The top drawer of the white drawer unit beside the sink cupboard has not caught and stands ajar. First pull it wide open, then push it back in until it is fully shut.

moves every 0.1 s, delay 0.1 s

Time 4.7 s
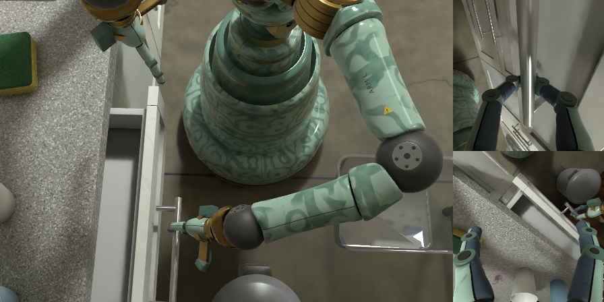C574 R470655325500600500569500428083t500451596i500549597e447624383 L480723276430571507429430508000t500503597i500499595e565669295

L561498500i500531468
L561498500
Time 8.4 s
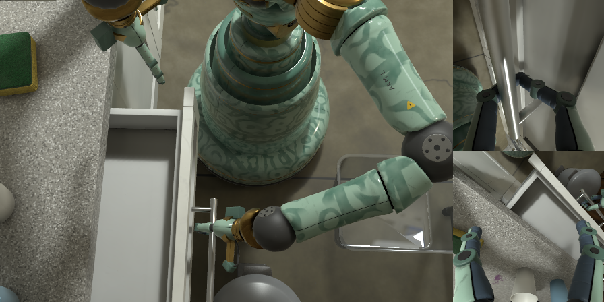C574 R470655325500600500569500428083t500450596i500549597e447624383 L485723276429570508430429507000t500497591i500493596e570671297

L442496503t500502501i500509497
L447497503t500504502i500506499
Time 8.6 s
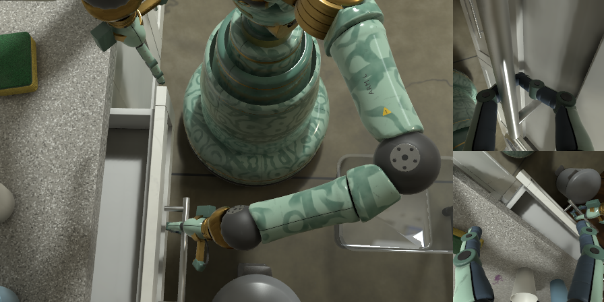C574 R470655325500600500569500428083t500451596i500549597e447624383 L473723276430571508430429507000t500497591i500493596e559668293

L454497503t500504501
L463497503
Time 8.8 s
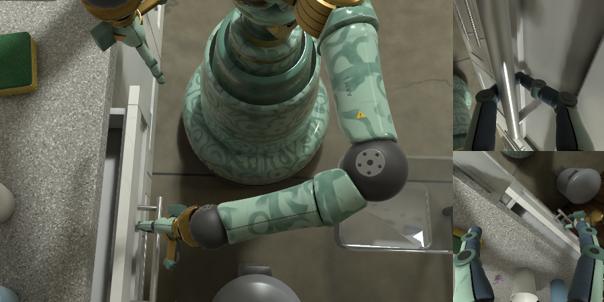C574 R470655325500600500569500428083t500451596i500549597e447624383 L462723277429570508430429507000t500499592i500492597e548667291

L471497503t500497498i500515494
L478497502t500486491i500528480
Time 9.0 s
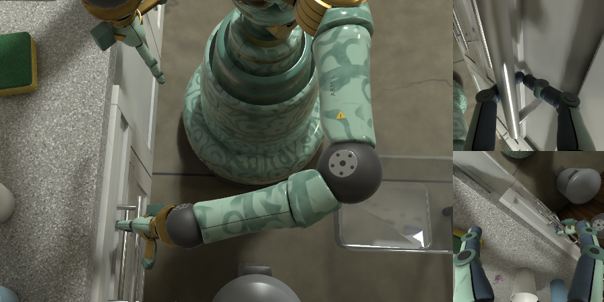C574 R470655325500600500569500428083t500451596i500549597e447624383 L454723277429570508430429507000t500501593i500492597e541668290

L484497502t500480483i500536464
L489496502t500484487i500532471
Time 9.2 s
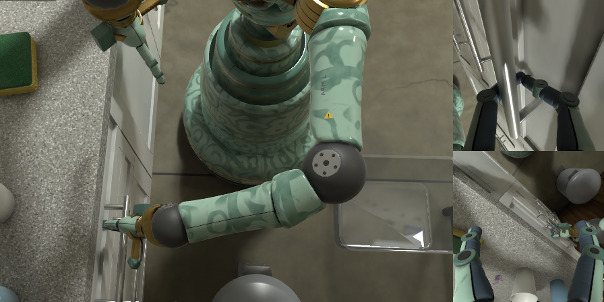C574 R470655325500600500569500428083t500450596i500549597e447624383 L449723277429570508430429507000t500498591i500494597e536668290

L492496501t500491493i500525483
L494497501t500499499i500514494
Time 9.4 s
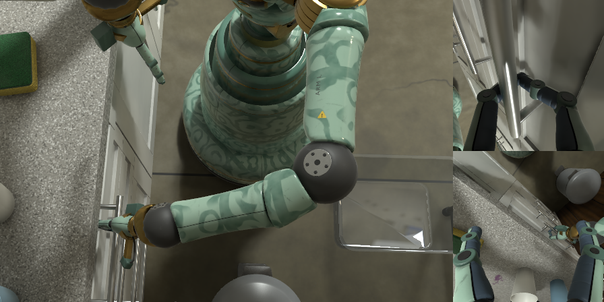C574 R470655325500600500569500428083t500451596i500549597e447624383 L447723277429570508430429507000t500497591i500494596e534668290

L497497502t500505502i500505500
Li500505499
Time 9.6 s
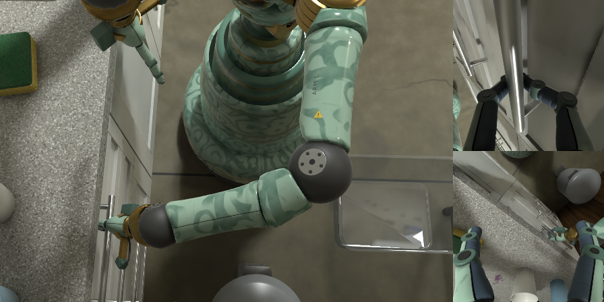C574 R470655325500600500569500428083t500451596i500549597e447624383 L445722277429570507430429507000t500497591i500494597e533669290

Lt500503501
Lt500497498i500514493
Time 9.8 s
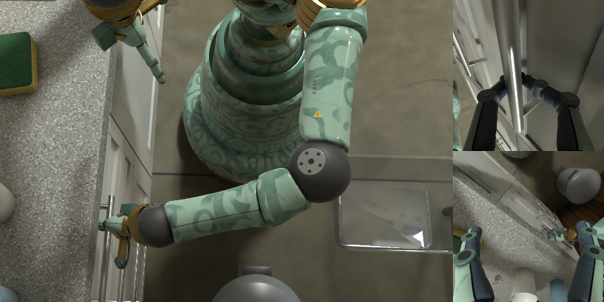C574 R470655325500600500569500428083t500451596i500549597e447624383 L445722277429570507430429507000t500501592i500492598e532668290

Lt500486491i500527480
Lt500483488i500531474
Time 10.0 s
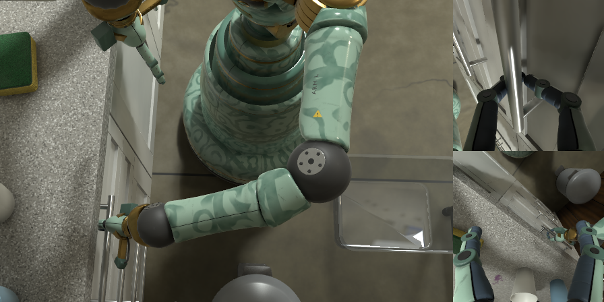C574 R470655325500600500569500428083t500451596i500549597e447624383 L445722277429570507430429507000t500501592i500493597e532668290

L501498502t500496497i500519487
L503498501t500520504i500493501
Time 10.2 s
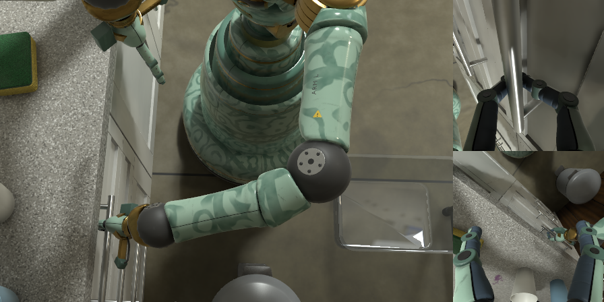C574 R470655325500600500569500428083t500451596i500549597e447624383 L445722277429570507430429507000t500497591i500494596e532668290

L505498501t500537504i500471503
L506498502t500534504i500466502
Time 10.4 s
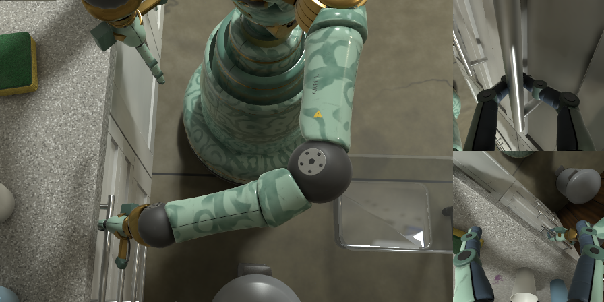C574 R470655325500600500569500428083t500451596i500549597e447624383 L445722277429570507430429507000t500501591i500494596e533668290

L507499502t500522500i500474500
L508499501i500490498
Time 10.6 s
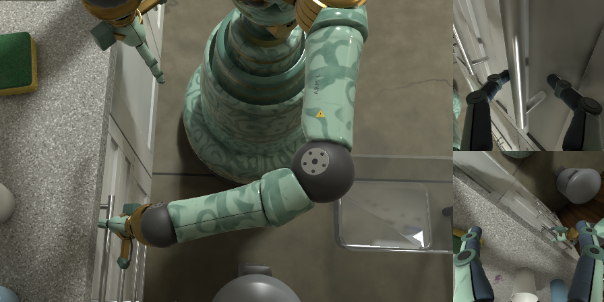C574 R470655326500600500569500428083t500451596i500549597e447624383 L446722277429570507430429507042t500527596i500473600e534668290

L511499501t500507500i500499499
L516499501t500502500i500501499
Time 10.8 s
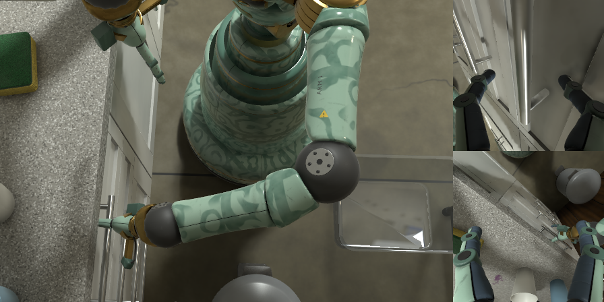C574 R470655325500600500569500428083t500451596i500549597e447624383 L448722277429570507430429507060t500535595i500463598e535668290

L524498500t500499500i500501499
L532496500i500501499
